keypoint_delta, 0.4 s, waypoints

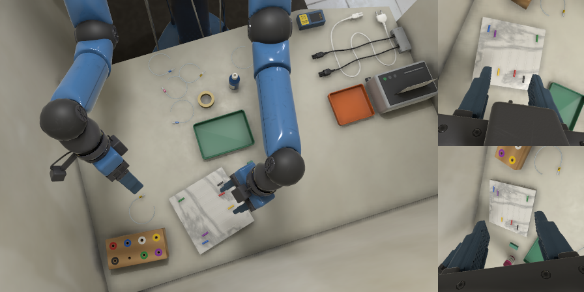R -220 742 53, 28 87 -41, -67 48 56, 62. L 27 812 9, -43 86 -26, -52 0 85, 52. Base. Camera 1042, -1 98 17, 100 1 0

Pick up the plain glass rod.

R500600500 L500600500 B500500500
